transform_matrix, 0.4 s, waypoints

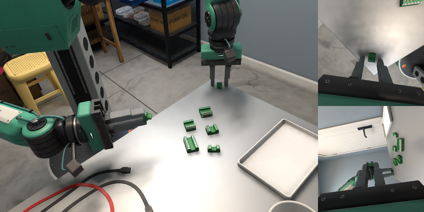R 548 424 114, -19 98 0, -1 0 -100, 14. L 303 641 14, -1 0 -100, -13 -99 0, 30. Camera 939 515 473, -76 -9 -64, -2 99 -12
right matrix: 0.982 -0.006 -0.190 0.548 0.190 -0.002 0.982 0.424 -0.006 -1.000 -0.001 0.114; gripper: 0.014
left matrix: 0.991 -0.133 -0.006 0.303 -0.133 -0.991 0.002 0.641 -0.006 -0.001 -1.000 0.014; gripper: 0.030

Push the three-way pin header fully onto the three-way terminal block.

right gripper: 0.000
left matrix: 0.991 -0.133 -0.005 0.303 -0.133 -0.991 0.002 0.641 -0.005 -0.001 -1.000 0.016; gripper: 0.000
